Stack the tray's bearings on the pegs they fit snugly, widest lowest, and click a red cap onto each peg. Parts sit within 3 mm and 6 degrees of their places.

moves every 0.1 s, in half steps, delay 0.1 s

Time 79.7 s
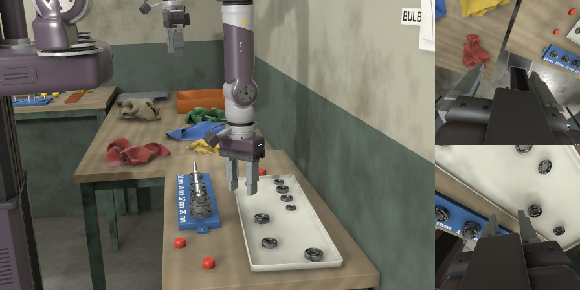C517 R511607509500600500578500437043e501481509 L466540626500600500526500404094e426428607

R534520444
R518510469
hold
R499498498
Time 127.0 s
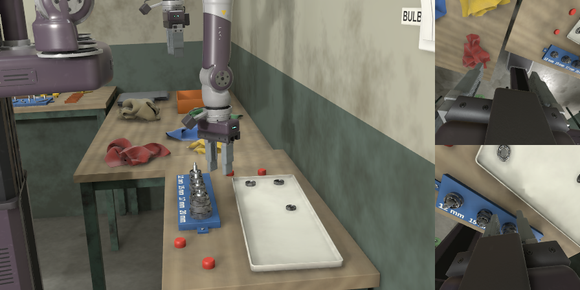C517 R499602535500600500578500437036e492475532 L466540626500600500526500404094e425429606

R566524562
R562530560
R549534548
R534534534
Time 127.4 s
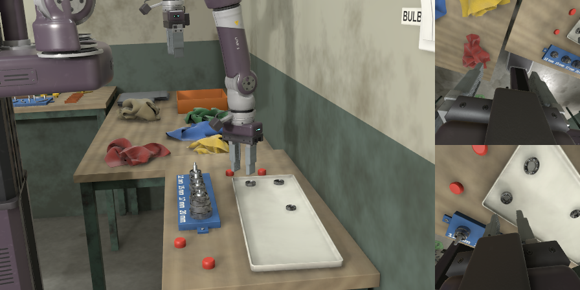C517 R513608549500600500578500437036e492484538 L466540626500600500526500404094e425429606

R518520518
R504506505
hold
hold
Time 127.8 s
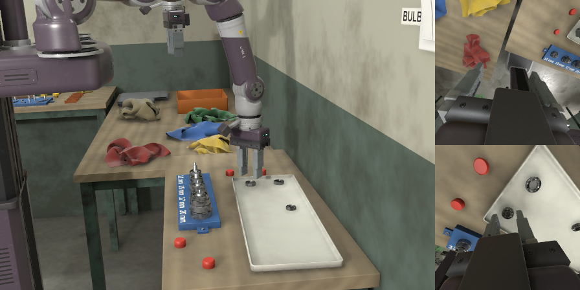C517 R517612553500600500578500437036e492491540 L466540626500600500526500404094e425429606

R497514497
R497528497
R499526498
R499518498
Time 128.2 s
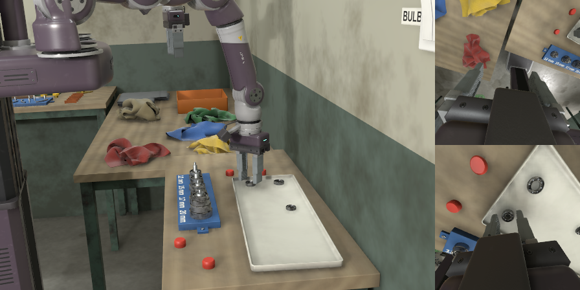C517 R517616553500600500578500437036e492494540 L466540626500600500526500404094e425429606

R499508498
hold
hold
R499498498500500500479
hold
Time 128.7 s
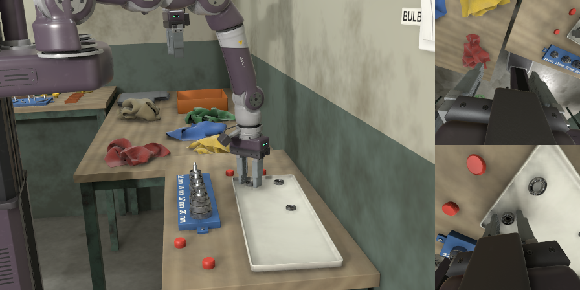C517 R517618553500600500578500437036e492496540 L466540626500600500526500404094e425429606

hold
hold
R496496498
R490476501
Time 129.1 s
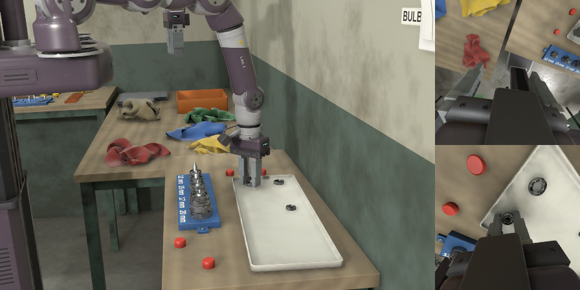C517 R517618553500600500578500437026e492496540 L466540626500600500526500404094e425429606

R479456503
R454448508
R431446515
R418450518
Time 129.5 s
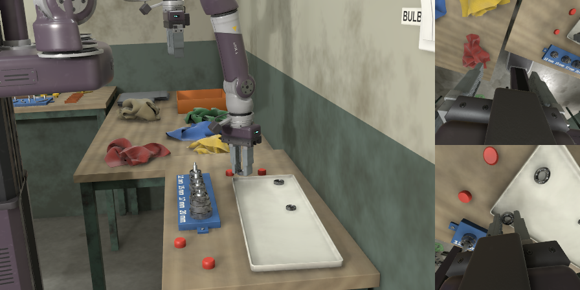C517 R510609554501600500578500437026e490487542 L466540626500600500526500404094e425429606

R413458519
R411470519
R411480516
R424496515e455494531 Le501498502
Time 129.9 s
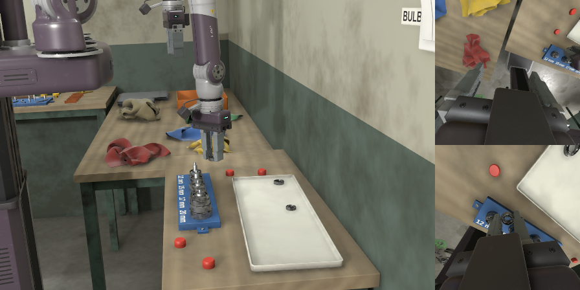C517 R491601558501600500578500437026e482475550 L466540626500600500526500404094e425429606

R441512511
R467512505
R490502501
hold
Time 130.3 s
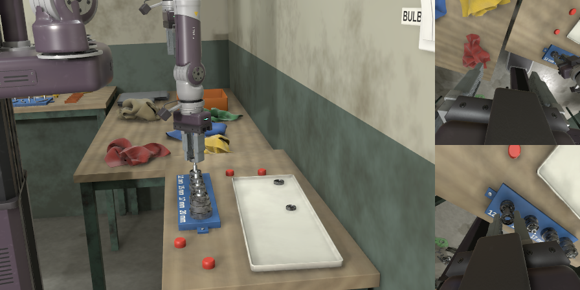C517 R480602561500600500578500437026e474476556 L466540626500600500526500404094e425429606

hold
hold
hold
R499510498
R500520500
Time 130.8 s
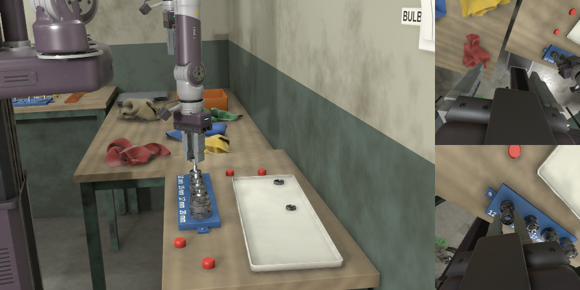C517 R480602561500600500578500437026e474476556 L466540626500600500526500404094e425429606

R500518500
R499514498
R499512498
R499514498
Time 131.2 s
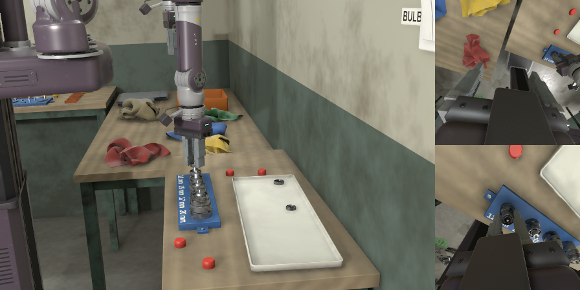C517 R480606561500600500578500437026e475479556 L466540626500600500526500404094e426429606

hold
hold
R499512498500500500510
R499512498500500500506
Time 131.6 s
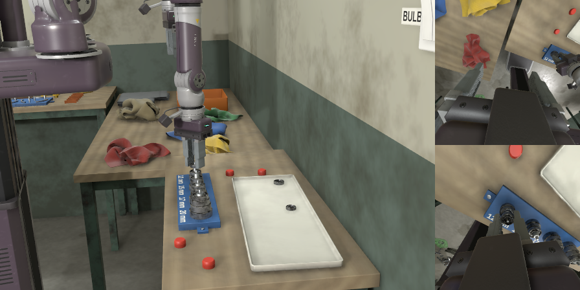C517 R480607561500600500578500437026e475480556 L466540626500600500526500404094e426429606

hold
hold
R497494497
R497480497
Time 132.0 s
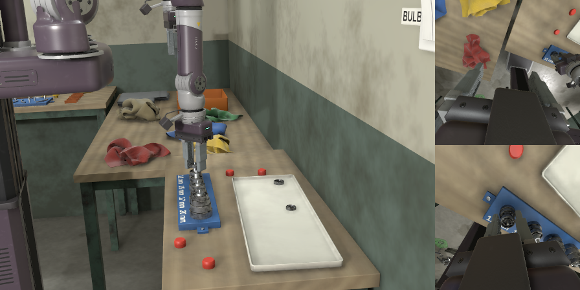C517 R481609561500600500578500437032e475482557 L466540626500600500526500404094e426429606

R499468498
R499478498
R499492498
hold
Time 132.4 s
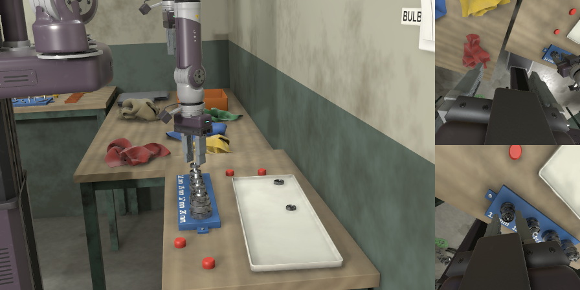C517 R480604561500600500578500437032e475477556 L466540626500600500526500404094e425429606

hold
R499498498500500500484
hold
hold
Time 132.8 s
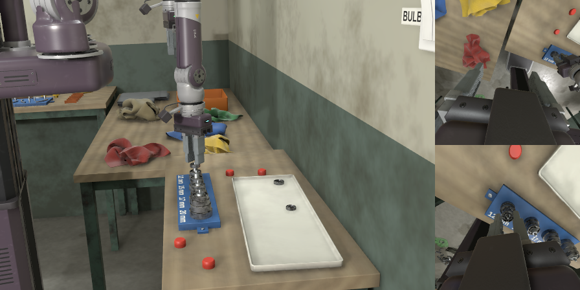C517 R480604561500600500578500437016e474477556 L466540626500600500526500404094e425429606

hold
R499502498
R499508498
R497516497
R499518496
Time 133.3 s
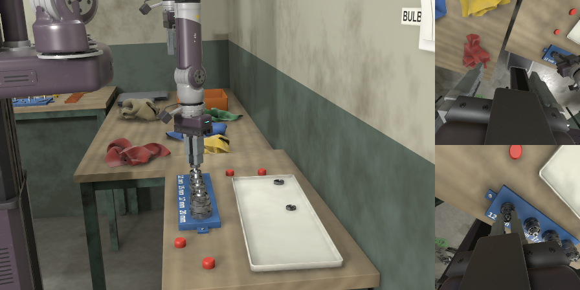C517 R480605561500600500578500437016e475478556 L466540626500600500526500404094e425429606

R499524496
R500530497
R497532497
R497526497
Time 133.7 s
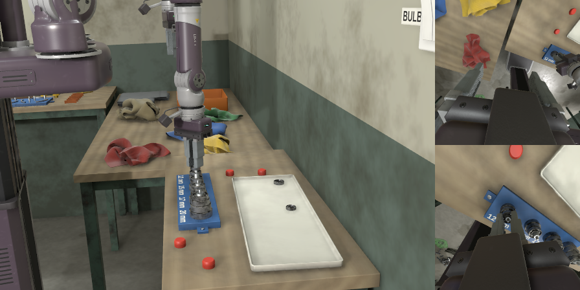C517 R480607561500600500578500437016e475481556 L465540626500600500526500404094e426429606

R499518496
R499510496
R499502496
R499500496
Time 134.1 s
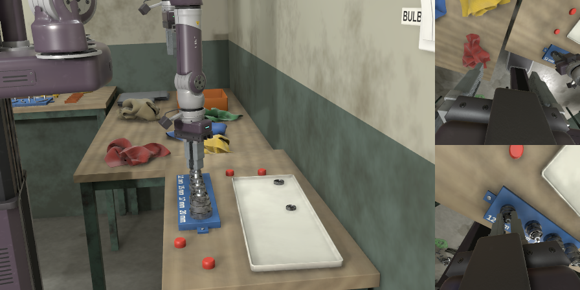C517 R480608561500600500578500437016e475481556 L465540626500600500526500404094e426429606

hold
R497500497
hold
R499498498500500500520
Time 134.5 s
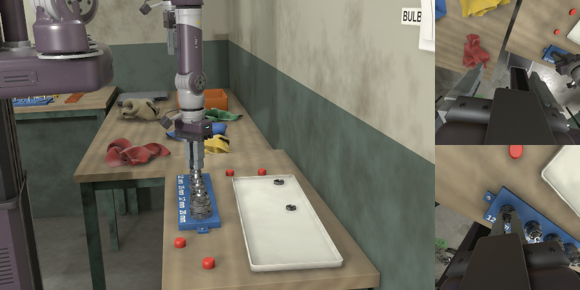C517 R481608561500600500578500437016e475481556 L466540626500600500526500404094e425429606

R506482498
R513462497
R516456494e510458494 Le501502502
R520458496
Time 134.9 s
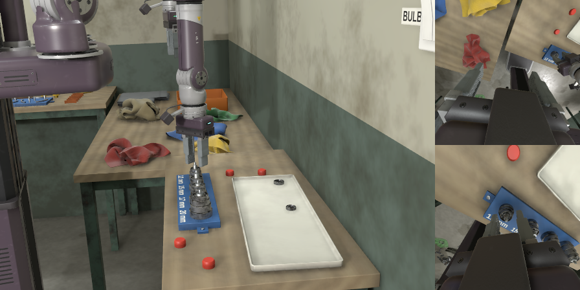C517 R482604561500600500578500437036e475477555 L466540626500600500526500404094e425429606

R534474494
R553490491
R563500488
R578508486
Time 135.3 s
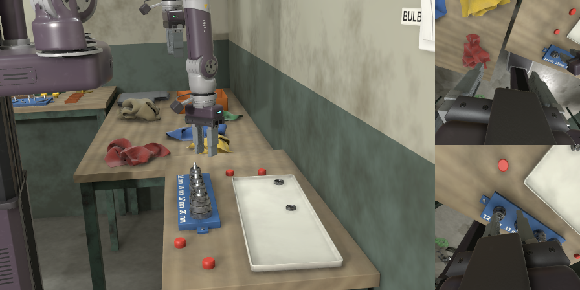C517 R490598560500600500578500437036e479472551 L466540626500600500526500404094e426429606

R590518486
R598524485
R599530484
R598534485
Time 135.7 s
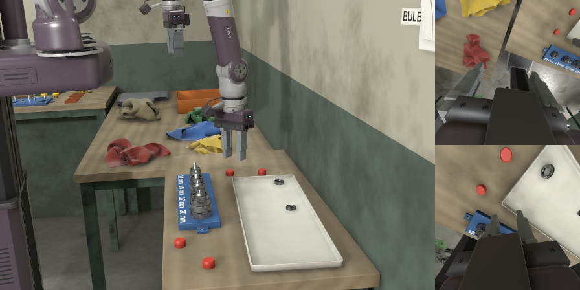C517 R510602557499600500578501437036e488480544 L466540626500600500526500404094e425429606

R596536486
R585534488
R566528488
R540516492
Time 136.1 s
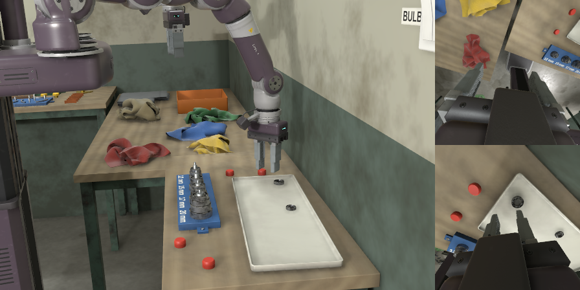C517 R531610554499600500578501437036e494496537 L466540626500600500526500404094e425429606

hold
R500500500
hold
hold
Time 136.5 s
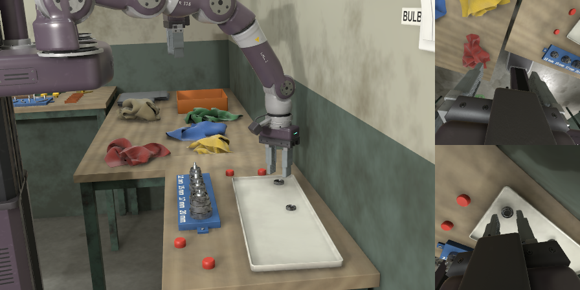C517 R536612553500600500578500437036e495501535 L466540626500600500526500404094e425429606

R499510498
R499526498
R497528500
R497520500
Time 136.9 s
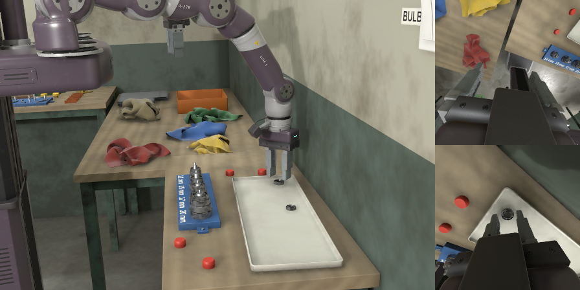C517 R536615553500600500578500437036e495504535 L466540626500600500526500404094e425429606

R497510500
R499504498
hold
hold
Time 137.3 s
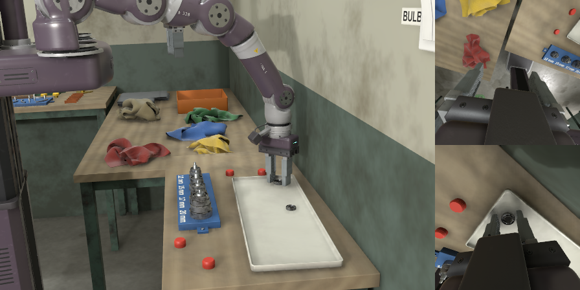C517 R536618554500600500578500437036e494508535 L466540626500600500526500404094e425429606

R499496498500500500479
hold
R497498500
hold
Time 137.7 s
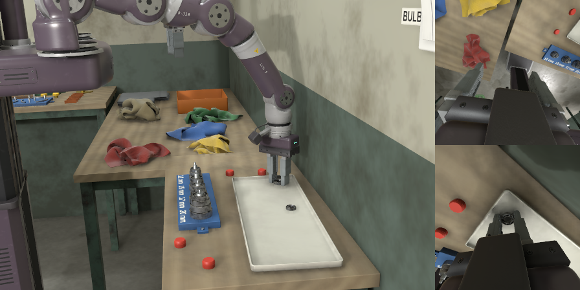C517 R536618553500600500578500437027e494508535 L466540626500600500526500404094e425429606

hold
R492484497
R479464494
R453454488
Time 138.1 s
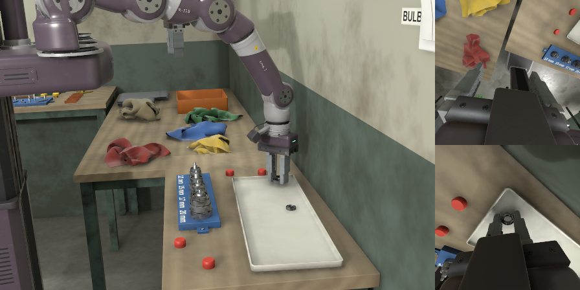C517 R535616553500600500578500437027e494506535 L466540626500600500526500404094e425429606

R421452481
R401456477
R397462475
R397466475
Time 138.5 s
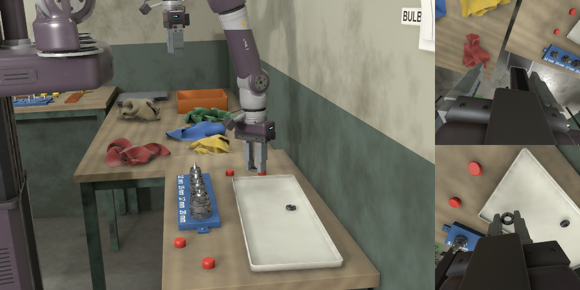C517 R518606549501600500578499437027e493487537 L466540626500600500526500404094e425429606

R396470474
R394476475
R394482475
R408494476
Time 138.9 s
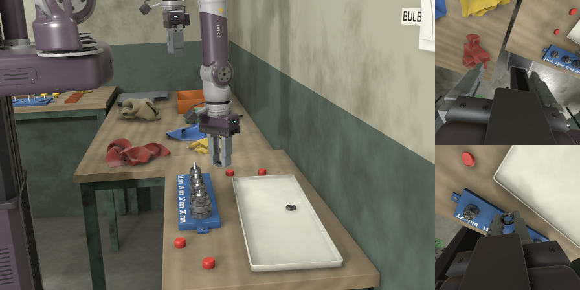C517 R495600544501600500578500437027e488474540 L466540626500600500526500404094e425429606

R429506482
R457510490
hold
hold
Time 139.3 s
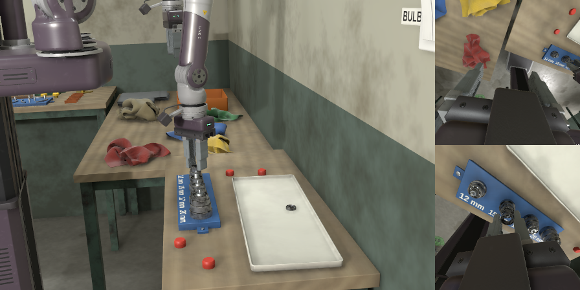C517 R482601541500600500578500437027e484474543 L466540626500600500526500404094e426429606

hold
R497510497
R496522498
R499522498
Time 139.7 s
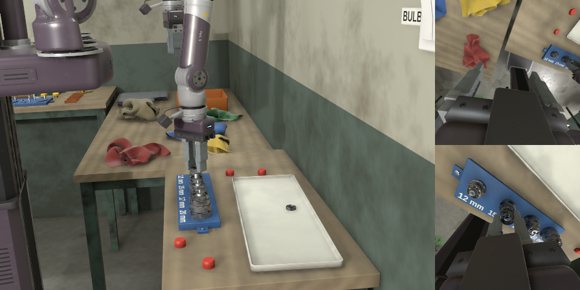C517 R482603541500600500578500437027e484475543 L466540626500600500526500404094e426429606

R500518500
R499520498
R499522498
R499522498
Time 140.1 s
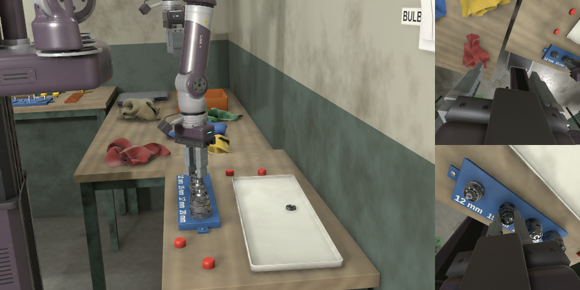C517 R482606541500600500578500437027e485479544 L466540626500600500526500404094e426429606

R497516497
R497508497
R497502497
R497500497
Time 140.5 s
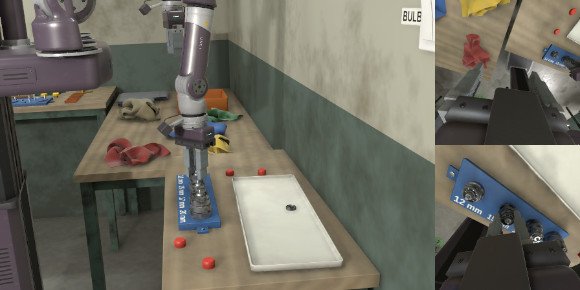C517 R482607541500600500578500437027e485480544 L466540626500600500526500404094e426429606

hold
hold
R497500497500500500510
R497500497500500500507
hold
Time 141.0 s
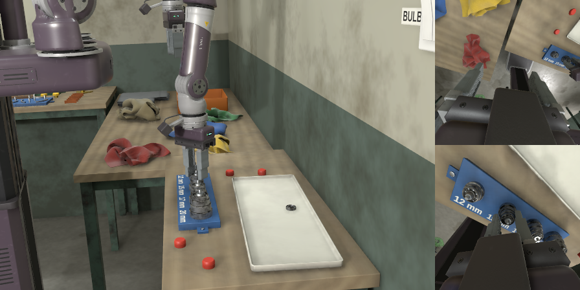C517 R482607541500600500578500437037e485480544 L466540626500600500526500404094e425429606

hold
R502476499
R505434496
R522420486
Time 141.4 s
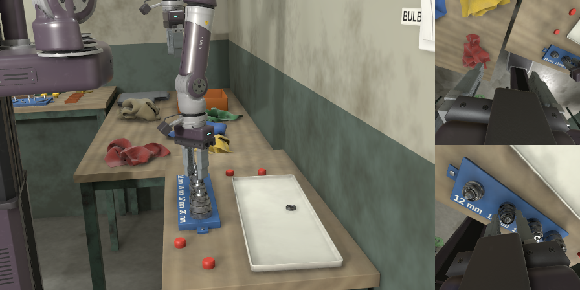C517 R482605541500600500578500437034e485478543 L466540626500600500526500404094e425429606

R555440469
R580472455
R590502452
R592522450
